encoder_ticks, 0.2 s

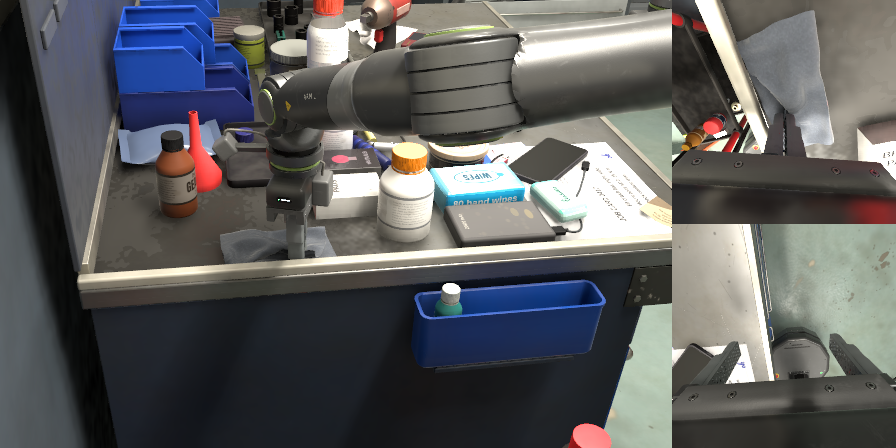R joints 60 -21 57 -5 -115 28, 596 65 992, 0 0 -100, 0 -100 0, 110. L joints -24 86 75 95 -68 47, 287 704 916, -1 -2 -100, 94 -34 -1, 2. Torso joints 761. Camera -534 794 1496, 82 -14 -55, -15 -99 3
2735,1811,2699,1995,744,2369,110,1772,3029,2904,3124,1280,2586,2,761

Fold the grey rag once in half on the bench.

2735,1811,2699,1996,743,2369,110,1759,3047,2908,3146,1273,2619,3,761
